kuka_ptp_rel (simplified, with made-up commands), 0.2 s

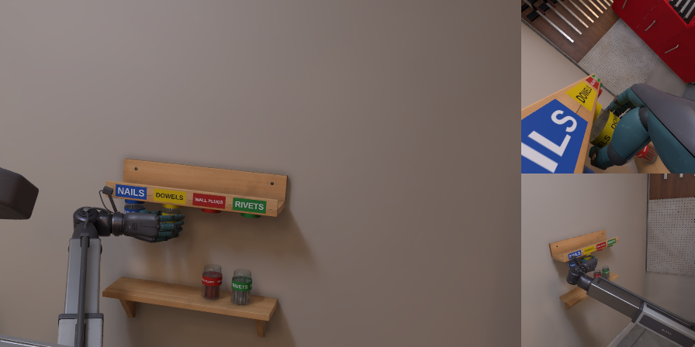R joints -25 116 237 -92 -94 154, 744 78 1130, 85 -52 1, -52 -85 0, 53, tips 15 7 122, 21 75 123, 4 75 123, -12 75 120, -28 75 108. Torso joints 302. Base. Camera -980 -524 1588, 96 21 -17, 22 -97 7

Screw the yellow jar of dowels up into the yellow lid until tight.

PTP_REL {A1 0.23, A2 0.60, A3 -15.5, A4 1.89, A5 4.26, A6 -0.52}
GRIP(46.6)
SET_thumb({thumb_x 0.0, thumb_y 9.0, thumb_z 0.4})
SET_index({index_x 0.0, index_y 0.4, index_z 0.1})
SET_middle({middle_x 0.1, middle_y -0.5, middle_z -0.6})
SET_ring({ring_x -0.1, ring_y -0.5, ring_z 0.3})
SET_little({little_x 0.5, little_y -1.3, little_z 0.2})
